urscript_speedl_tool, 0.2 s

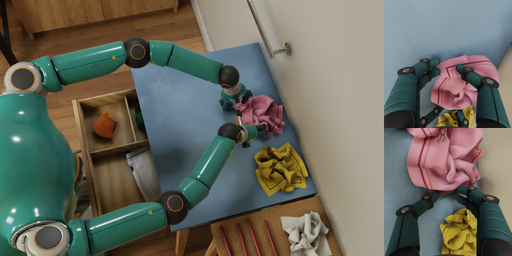R 290 1389 602, 49 79 35, 83 -55 9, 34, tips 0 -26 145, 12 25 147, -12 25 147. L 235 1398 727, 27 96 10, 90 -29 32, 29, tips 0 24 145, 12 -22 146, -12 -22 146. Base. Camera 2180, 4 91 41, 100 -5 0

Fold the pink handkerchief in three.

speedl(in_tool([-0.002, 0.002, 0.002, 0.00, 0.00, 0.00]), a=5) # right
rq_move(186) # right
set_thumb([0.000, 0.000, 0.000]) # right
set_index([0.000, 0.000, 0.000]) # right
set_middle([0.000, 0.000, 0.000]) # right
speedl(in_tool([0.000, 0.000, 0.003, 0.00, 0.00, 0.00]), a=5) # left
rq_move(195) # left
set_thumb([0.000, 0.000, 0.000]) # left
set_index([0.000, 0.000, 0.000]) # left
set_middle([0.000, -0.006, 0.003]) # left
set_base([0.000, 0.000, 0.00])
